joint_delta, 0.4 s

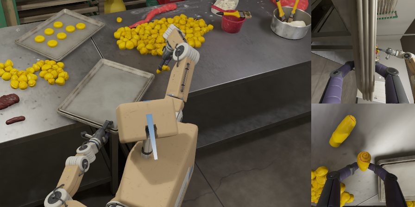R joints 4 123 -41 58 -51 52 -5, 225 -771 66, 24 -6 -97, 24 97 0, 17, tips 0 -17 145, 0 17 146. L joints 68 -12 -89 73 -12 0 -117, 322 -307 9, -2 -98 -21, 0 -21 98, 14, tips 0 16 146, 0 -14 145. Torso joints 353. Camera -194 750 1304, 20 -69 -69, -94 -34 7

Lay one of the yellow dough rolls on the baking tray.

R511541537560476489521496t500501499i500498499 L500500500500499500500486t500492497i500508496
